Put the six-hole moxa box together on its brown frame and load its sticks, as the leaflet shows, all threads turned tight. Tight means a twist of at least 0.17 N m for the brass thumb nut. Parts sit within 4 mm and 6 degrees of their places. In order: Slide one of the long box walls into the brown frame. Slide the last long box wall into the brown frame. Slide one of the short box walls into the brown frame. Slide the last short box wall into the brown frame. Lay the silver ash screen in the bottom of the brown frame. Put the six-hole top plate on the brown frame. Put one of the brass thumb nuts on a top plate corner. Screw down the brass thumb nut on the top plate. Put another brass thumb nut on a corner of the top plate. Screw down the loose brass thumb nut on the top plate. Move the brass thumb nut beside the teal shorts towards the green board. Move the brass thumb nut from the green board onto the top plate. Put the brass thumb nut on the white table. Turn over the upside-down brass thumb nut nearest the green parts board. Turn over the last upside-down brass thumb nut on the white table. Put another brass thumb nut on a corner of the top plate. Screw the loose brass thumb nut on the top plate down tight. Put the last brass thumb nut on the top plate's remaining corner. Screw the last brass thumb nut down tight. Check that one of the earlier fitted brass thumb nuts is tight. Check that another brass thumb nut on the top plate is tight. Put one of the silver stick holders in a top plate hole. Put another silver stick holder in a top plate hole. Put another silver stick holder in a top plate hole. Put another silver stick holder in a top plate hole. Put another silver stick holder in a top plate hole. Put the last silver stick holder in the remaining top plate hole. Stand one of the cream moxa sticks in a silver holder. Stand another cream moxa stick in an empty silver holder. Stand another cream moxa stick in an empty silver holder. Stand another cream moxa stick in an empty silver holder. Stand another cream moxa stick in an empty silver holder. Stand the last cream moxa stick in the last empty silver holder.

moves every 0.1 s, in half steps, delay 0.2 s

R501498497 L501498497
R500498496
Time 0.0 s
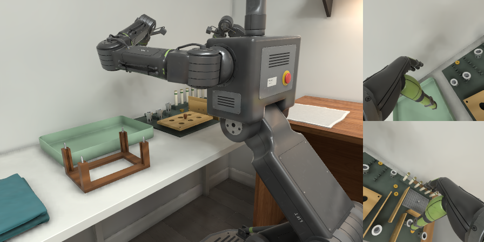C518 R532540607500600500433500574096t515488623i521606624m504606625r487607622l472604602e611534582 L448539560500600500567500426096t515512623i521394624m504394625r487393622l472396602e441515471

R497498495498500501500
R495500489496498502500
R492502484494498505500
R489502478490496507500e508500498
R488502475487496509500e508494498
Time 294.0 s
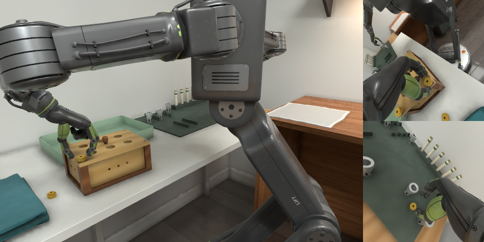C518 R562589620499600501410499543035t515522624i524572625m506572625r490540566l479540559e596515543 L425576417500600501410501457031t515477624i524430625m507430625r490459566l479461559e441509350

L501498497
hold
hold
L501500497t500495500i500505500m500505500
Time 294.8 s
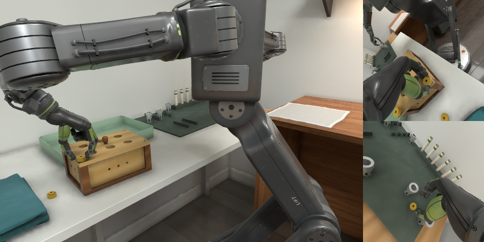C518 R562589621499600501410499543035t515522624i524572625m506572625r490540566l479540559e596515543 L425577417500600501410501457022t515472624i524436625m507434625r490459566l479461559e441508351

Lt500492498i499506499m499503498r500500499
Lt501484494i499510497m499506496r500500497l500500497
Lt502480492i498512496m499508495
L499500498500502500500t502481493r500500497
L499500498500512500500t502479493i498513496m500509497r500500497l501499498
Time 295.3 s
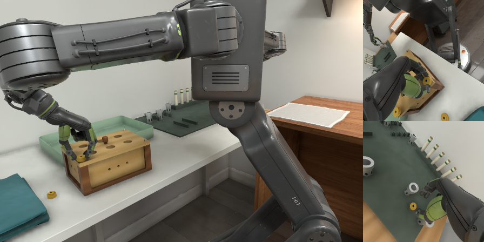C518 R562589621499600501410499543035t515522624i524572625m506572625r490540566l479540559e596515543 L425577416500600501410501457017t515470624i524436625m506438625r490459565l479461558e441508351

L500500500500526500500l501499498
L500500500500538500500m500508497r500500497l501499498
L500500500500548500500t501476491i498514495m500509496l500500498
L501502497500552500500t499474490i497516495m500509496r500499497l500500498
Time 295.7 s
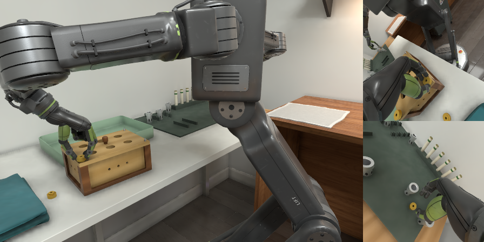C518 R562589620499600501410499543035t515522624i524572625m506572625r490540566l479540559e596515543 L425577417500600501406500466016t517469624i524437625m506440624r490459561l479460555e440508353

L501502497500552500500t499472489i497518494m500509496l500500498e485494538
L500506496500552500500t502478492i498515495m499508496r500499498l500499498
L500506496500552500500t501482492i499514495r500499498
L500508496500552500500t499486494i499512496m500504497
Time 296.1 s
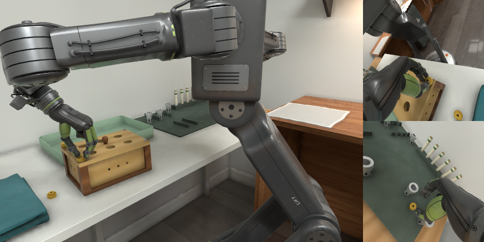C518 R562589621499600501410499543035t515522624i524572625m506572625r490540566l479540559e596515543 L425577417500600502400500502007t517462622i523437625m506443623r490459558l479459553e436508361

L500508496500546500500t499490496i499506498m500501499r499499499
L497508495500530500500t497493498i500505499m500496502
Lt497495498
Lt497497499i500504499m500497502
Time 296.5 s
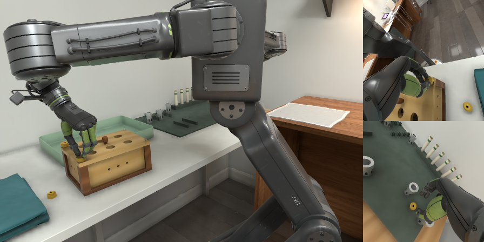C518 R562589621499600501410499543035t515522624i524572625m506572625r490540566l479540559e596515543 L425576418500600502408500539003t519462622i522440624m506448621r490458556l478459551e435507367

Lt497498499i500503499m501498501
Lt497498499m501498500r500499500
Lt497502500i501500500m500496501r500500502l500500501
Lt497509502i501494501m500491502r500502506l501501503
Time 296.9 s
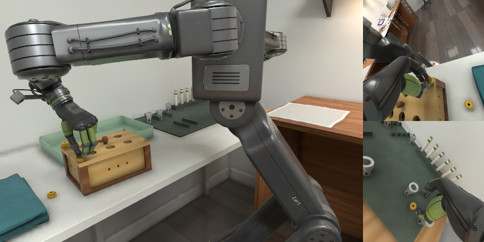C518 R562589621499600501410498543035t515522624i524572625m506572625r490540566l479540559e596515543 L425576417501600502410500543005t518462622i522440624m506443623r489457556l478459551e434507368

Lt497513502i501491501m500489502l501502507
Lt498515502i501490501m500491501r500502507
Lt498517503i501489502
Lt499518503i501497500r500500502l500500502
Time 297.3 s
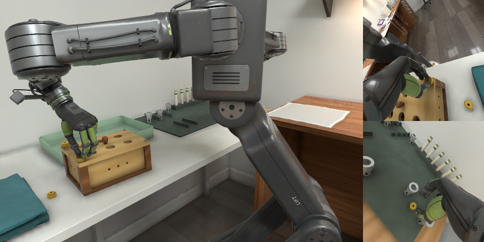C518 R562589621499600501410498543035t515522624i524572625m506572625r490540566l479540559e596515543 L425576417501600502410500543012t516464622i523438624m506435625r490459561l479460555e434507368

Lt500506501r500500502
Lt500498500i500501500
L501492497e497488504
L501484497t500497500
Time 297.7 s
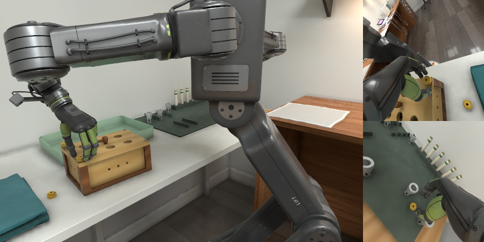C518 R562589621499600501410499543035t515522624i524572625m506572625r490540566l479540559e596515543 L425578417500600502410500543036t515481625i524430625m506430625r490460565l479461559e434508368

L501478497i500501500
L499478498500494500500
L498484496500468500500
L498492496500438500500
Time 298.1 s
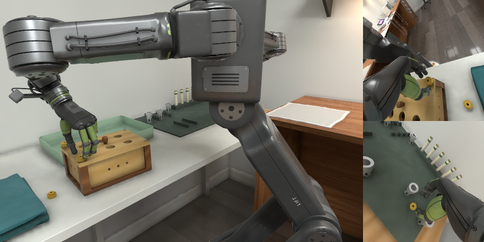C518 R562589621499600501410499543035t515522624i524572625m506572625r490540566l479540559e596515543 L425575417500600502410500543032t515477625i524430626m506430625r490460566l479461559e434505367

L499498494499422498500e514504455
L500498496499422498500
L498498496500422500500
L499498498500428500500
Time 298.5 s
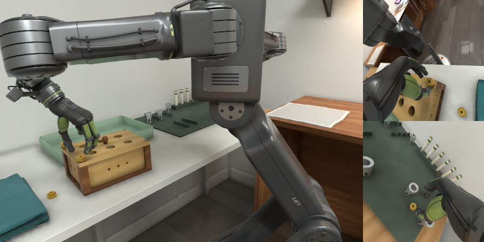C518 R562589621499600501410499543035t515522624i524572625m506572625r490540566l479540559e596515543 L425573417500600501400500505031t515477625i524430626m506430625r490460566l479461559e436506360

L501498497502456499500
Le505492488
L499498498500498500500
hold
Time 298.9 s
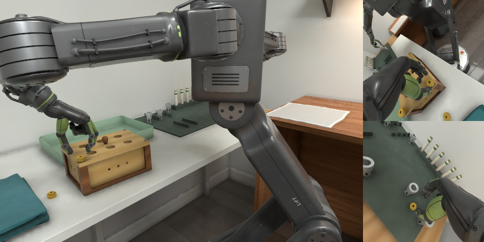C518 R562589620499600501410499543035t515522624i524572625m506572625r490540566l479540559e596515543 L425572416500600501410501457031t515477625i524430626m506430625r490460566l479461559e441507350

hold
hold
hold
hold
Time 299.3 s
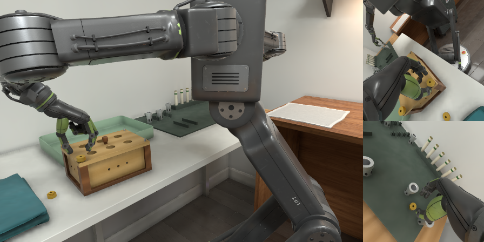C518 R562589621499600501410499543035t515522624i524572625m506572625r490540566l479540559e596515543 L425572417500600501410501456031t515477625i524430626m506430625r490460566l479461559e441505350

L501502497
hold
hold
L499498498
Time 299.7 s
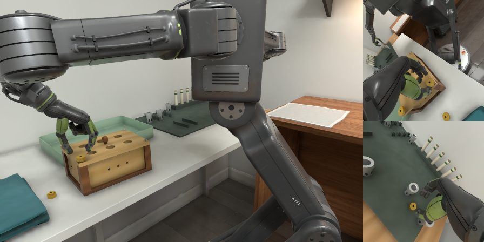C518 R562589621499600501410499543035t515522624i524572625m506572625r490540566l479540559e596515543 L425573416500600501410501456031t515477625i524430626m506430625r490460566l479461559e441505350

hold
L499504498
L497512499
L497518499
L499520498
L499514498
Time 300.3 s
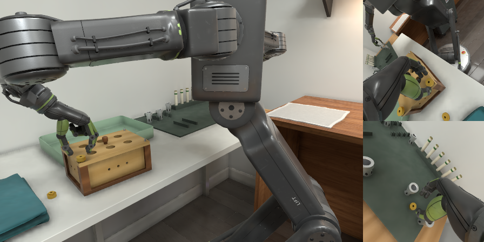C518 R562589621499600501410499543035t515522624i524572625m506572625r490540566l479540559e596515543 L425574416501600501410501457031t515477625i524430626m506430625r490460566l479461559e441506350

L500506500
hold
hold
hold
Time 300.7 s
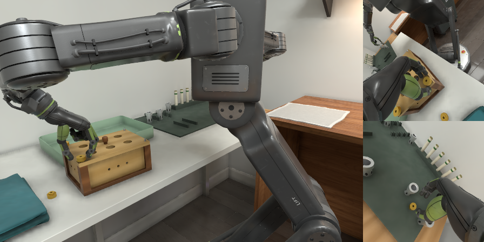C518 R562589621499600501410499543035t515522624i524572625m506572625r490540566l479540559e596515543 L424577416500600501410501456031t515477625i524430626m506430625r490460566l479461559e441508351

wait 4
L497500499
L497502499t500494500i500506500m500505500
hold
Lt500494500i500506500m500505500
Lt500495500i500501500m500505500
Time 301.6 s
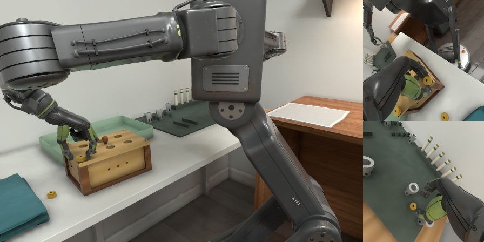C518 R562589621499600501410499543035t515522624i524572625m506572625r490540566l479540559e596515543 L424577417500600501410501456029t515475625i524432626m506431625r490460566l479461559e441508351

Lt500499499i499502499m501500500
Lt501489497i499507498m500504498r500499498l500500499
Lt502480493i498513496m500507496r500500497l500500497
Lt503474490i498516495m499511495l501500497
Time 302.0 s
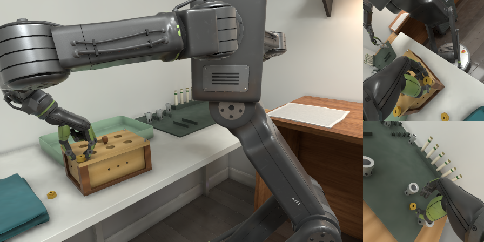C518 R562589621499600501410499543035t515522624i524572625m506572625r490540566l479540559e596515543 L424577417500600501410501457020t515471624i524434626m506436625r490460566l479461559e441508351

L499500498500502500500r500500497
L501500497500512500500t502480493i498514496m500507498r500500497l501499498
L502500499502526499500l501499498
L502500499500540500500t502477492i497516495m500508497r500500497l500500498
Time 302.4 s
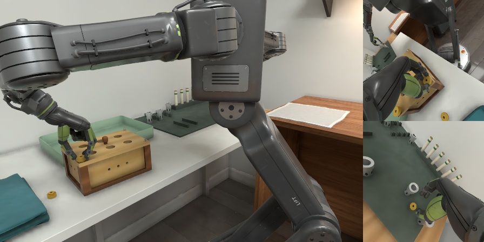C518 R562589620499600501410499543035t515522624i524572625m506572625r490540566l479540559e596515543 L424577417500600501409501458015t515468624i525436626m506439624r490460563l479460556e440508351

L502502499500548500500t502475490l500500498
L501502497500552500500t503475491i496518494m499508497r500499497l500500498e483496542
L500506496500552500500t503484493i497514495l500499498
L500506496500552500500t501486495i498513496m500504498r500499498l500499498
